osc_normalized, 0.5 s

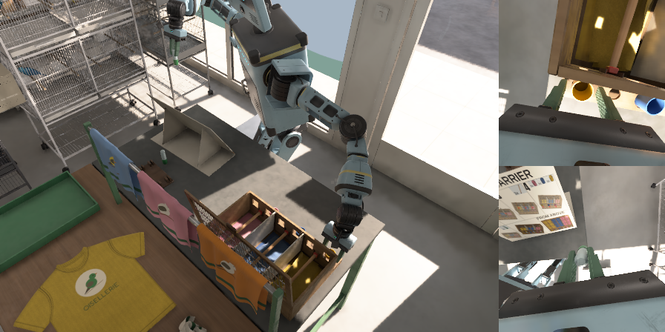R 396 -283 364, 22 16 -96, 58 -82 0, 21. L 17 811 54, 20 10 -98, 50 -86 2, 55. Base. Camera 515 1390 1242, -20 -67 -72, -96 29 0

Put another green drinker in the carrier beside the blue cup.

[0.000, 0.000, 0.000, 0.000, 0.000, 0.000, 0.70, 0.012, -0.028, 0.311, -0.011, 0.048, -0.001, 0.05, 0.000, 0.000, 0.000]
